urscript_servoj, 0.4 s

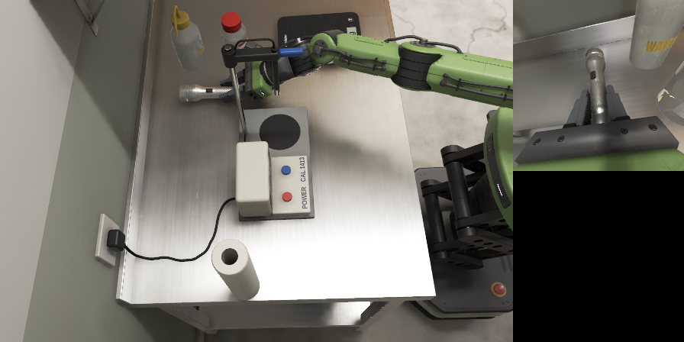R joints 17 91 -52 23 -34 -14 -144, 736 -216 23, 87 0 -49, 0 -100 0, 30. Torso joints 196. Camera 591 451 971, 7 -42 -90, -100 1 -8
servoj([0.3001, 1.5799, -0.8994, 0.4069, -0.5854, -0.2470, -2.5107])
rq_move(172)
set_torso([0.196])

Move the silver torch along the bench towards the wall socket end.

servoj([0.2720, 1.5331, -0.9093, 0.4965, -0.6126, -0.2802, -2.5335])
rq_move(255)
